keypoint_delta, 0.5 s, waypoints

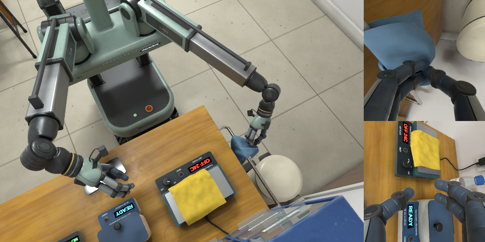R -170 743 114, 71 69 -17, 39 -57 -72, 30, tips 0 -24 146, 12 23 147, -12 23 146. L 302 1044 324, -15 79 -60, 90 36 25, 0, tips 0 7 145, 12 -4 146, -12 -3 147. Camera 1720, -1 92 38, 100 1 0

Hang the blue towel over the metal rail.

R499500500503498496499502503t500500500i500500500m500500500 L493558494493499498485493497t500486493i500509496m500511495
